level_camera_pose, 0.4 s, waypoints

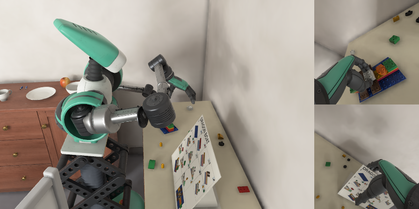R 96 627 1122, 0 100 0, 100 0 2, 96, tips 15 -12 123, 21 106 124, 4 106 125, -13 107 122, -28 104 102. L 29 917 1434, -1 100 -1, -90 -1 -43, 26, tips 15 -26 124, 24 -66 126, 6 -66 126, -10 -43 56, -22 -42 51. Base. Camera 1700, -1 50 87, 100 2 0
R524657531500600500600500502096t500500500i500500500m500500500r500500500l500500500 L507729609499600499410499457026t500500500i500500500m500500500r500500500l500500500 B500500500

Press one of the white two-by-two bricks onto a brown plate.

L507732609499600499410499457011t503471490i499514496m499514494l501501501 B500500501
